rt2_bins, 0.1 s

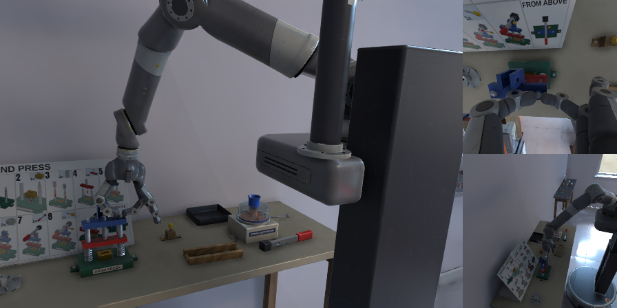R 496 408 149, 4 10 -99, -5 -99 -10, 6, tips 0 -18 158, 30 105 172, 0 11 159, -30 101 173. Base. Camera -539 572 558, 88 -44 -20, -43 -90 5

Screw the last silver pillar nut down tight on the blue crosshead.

0 128 128 128 127 125 163 235 128 127 128 128 128 128 128 130 128 128 128 128 128 128 128
